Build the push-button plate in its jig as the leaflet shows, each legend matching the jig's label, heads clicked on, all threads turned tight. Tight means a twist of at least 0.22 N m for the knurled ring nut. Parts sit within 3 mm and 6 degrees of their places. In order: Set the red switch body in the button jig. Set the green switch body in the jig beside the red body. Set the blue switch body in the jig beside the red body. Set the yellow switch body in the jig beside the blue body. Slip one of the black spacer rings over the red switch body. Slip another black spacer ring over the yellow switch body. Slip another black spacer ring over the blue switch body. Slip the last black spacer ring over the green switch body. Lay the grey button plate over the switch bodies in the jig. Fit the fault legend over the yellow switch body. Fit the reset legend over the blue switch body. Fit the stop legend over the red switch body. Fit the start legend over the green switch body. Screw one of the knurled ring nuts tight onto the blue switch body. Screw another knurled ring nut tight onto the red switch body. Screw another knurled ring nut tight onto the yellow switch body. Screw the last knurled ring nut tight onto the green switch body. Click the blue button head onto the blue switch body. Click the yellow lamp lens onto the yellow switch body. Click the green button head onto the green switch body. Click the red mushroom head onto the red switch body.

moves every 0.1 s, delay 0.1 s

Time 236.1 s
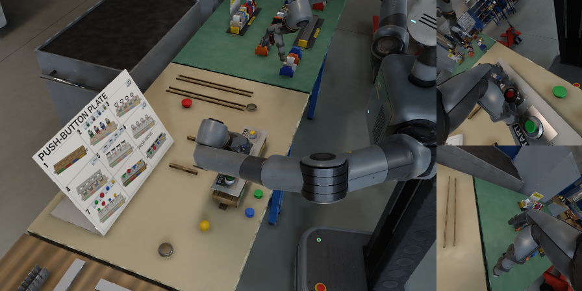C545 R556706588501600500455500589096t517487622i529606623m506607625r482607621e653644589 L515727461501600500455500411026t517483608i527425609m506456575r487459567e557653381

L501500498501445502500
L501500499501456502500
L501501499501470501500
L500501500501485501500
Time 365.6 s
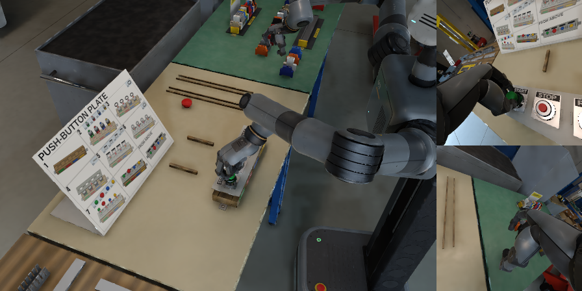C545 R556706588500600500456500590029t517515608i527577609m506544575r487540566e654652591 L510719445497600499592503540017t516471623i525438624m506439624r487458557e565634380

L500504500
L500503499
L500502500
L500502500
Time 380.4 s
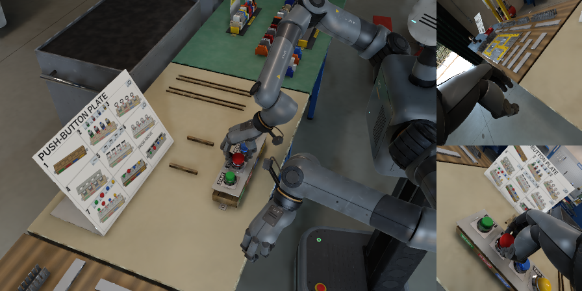C545 R517720460498600500401498512032t517522623i526571625m506571624r487542557e570637535 L525707376500600500568500573040t517481623i526425625m506424624r487459566e617654345

hold
R500504501
R500507501
R499509501
R499512501 L499500500
R499514501
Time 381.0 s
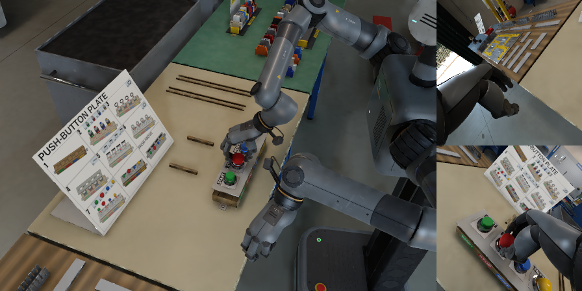C545 R517721460497600500401497512032t517522623i526570624m506570624r487542557e570638535 L526707376499600500568501573040t517481623i526425625m506424624r487459566e617654345

R499516501
R500517502
R500517502
hold
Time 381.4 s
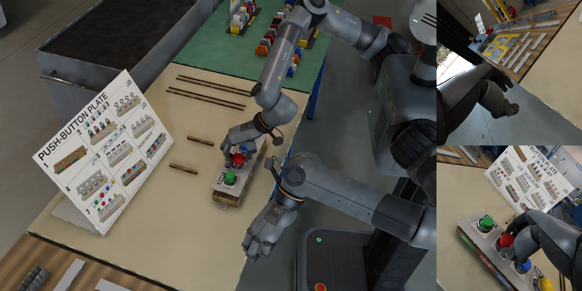C545 R517721460497600500401497512032t517522623i526570624m506570624r487542557e569638535 L526706376499600500568501573040t517481623i526425625m506424624r487459566e617654345

hold
R498502501t502520495i499490498m500490497
R499502501t500499500i500499500m500499500
Ri500501500m500501500
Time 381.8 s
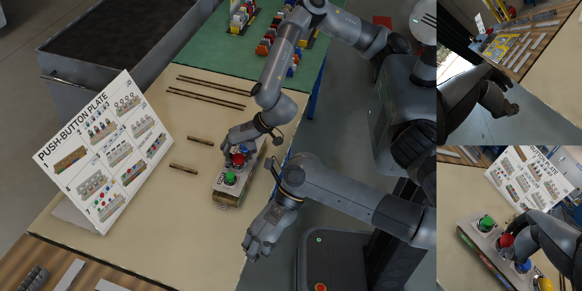C545 R517721460497600500401497512032t517522623i526570624m506570624r487542557e570638535 L526707376499600500568501573040t517481623i526425625m506424624r487459566e617654345

R501502501t500499500i500502500m500502500
R501501501i500503500m500503500
R500499501t500499500i500503500m500503500
R500496500t500492500i501509500m500508500r500499504
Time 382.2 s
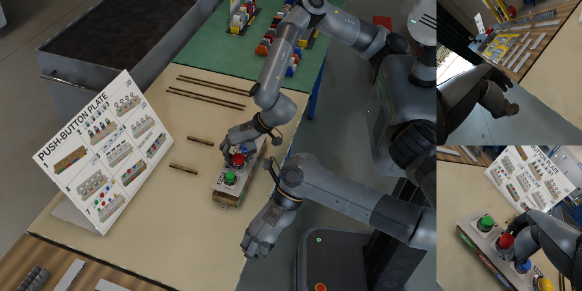C545 R517721461498600500401498512037t516518623i526572624m506572624r487542557e570638535 L525707376500600500568500573040t517481623i526425625m506424624r487459566e617654345

R500492500t500486500i501513501m500513501r500498506
R501487502t500484500i502517500m500517500r500499507
R503483507500501500500t500490500i501511500m500512500r500499506
R507481520500507500500m500506500r500500504
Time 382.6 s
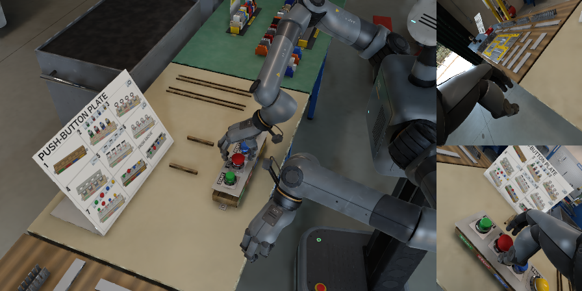C545 R517718461498600501401498511062t516506623i527585625m506585625r487540562e570636536 L525707376500600500568500573040t517481623i526425625m506424624r487459566e617654345

R511480535500514500500
R514482547500520499500r500500501
R516485553500523499500
R517487556500524499500
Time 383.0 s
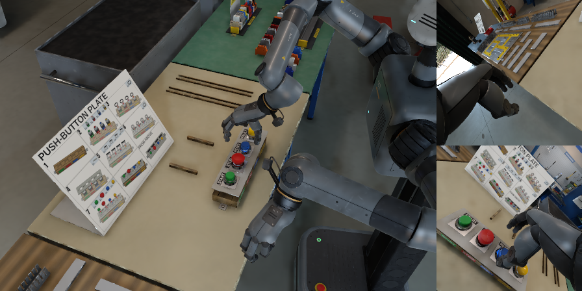C545 R521710474498600501404498529073t516502623i528591625m506591625r487540566e576631545 L525707376500600500568500573040t517481623i526425625m506424624r487459566e617654345

R517488556500523499500e524489530
R517487556500523499500
R518487556500524499500
R518487557500524499500
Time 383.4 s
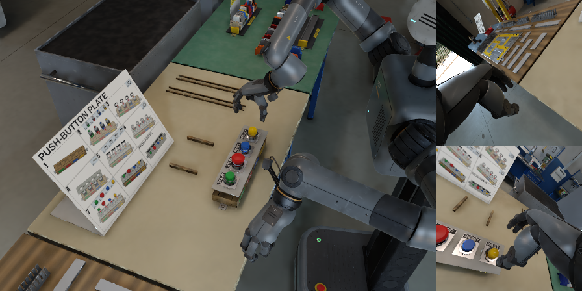C545 R528704498499600500420499560073t516502623i528591625m506591625r487540566e586627558 L525707376500600500568500573040t517481623i526425625m506424624r487459566e617654345

R517488556500523499500
R516489551500522499500
R513490544500519499500e524500518
R510493532501513499500
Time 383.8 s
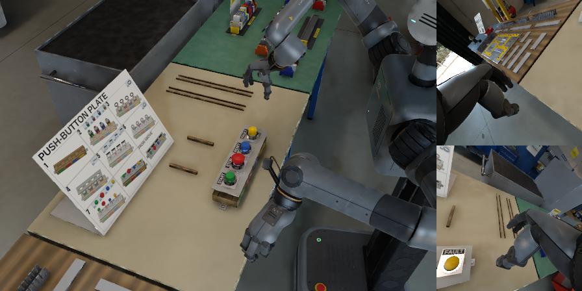C545 R536699521499600500444500583073t516502623i528591625m506591625r487540566e598627571 L525707376500600500568500573040t517481623i526425625m506424624r487459566e617654345

R506495521501507499500
R503498510
hold
hold
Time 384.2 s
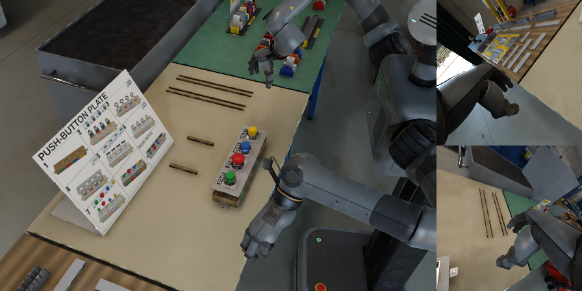C545 R538697531500600500455500589073t516502623i528591625m506591625r487540566e605627575 L525707376500600500568500573040t517481623i526425625m506424624r487459566e617653345

hold
hold
hold
hold
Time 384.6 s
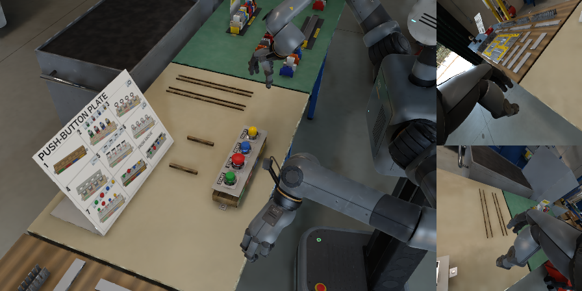C545 R539697531500600500455500589073t516502623i528591625m506591625r487540566e604627575 L525707376500600500568500573040t517481623i526425625m506424624r487459566e617653345

hold
hold
hold
hold
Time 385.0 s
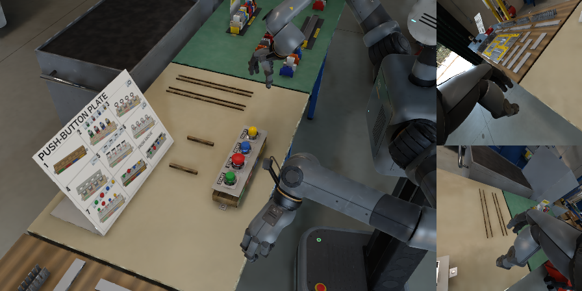C545 R538697531500600500455500589073t516502623i528591625m506591625r487540566e604627575 L525707376500600500568500573040t517481623i526425625m506424624r487459566e617653345

hold
hold
hold
hold
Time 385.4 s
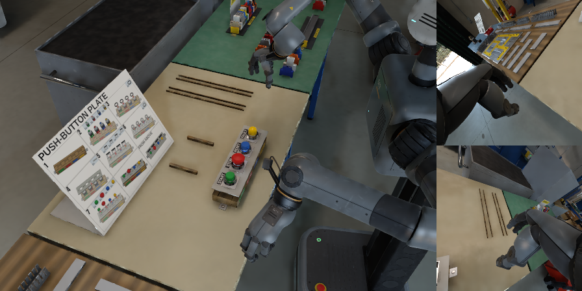C545 R538697531500600500455500589073t516502623i528591625m506591625r487540566e604627575 L525707376500600500568500573040t517481623i526425625m506424624r487459566e617653345

done
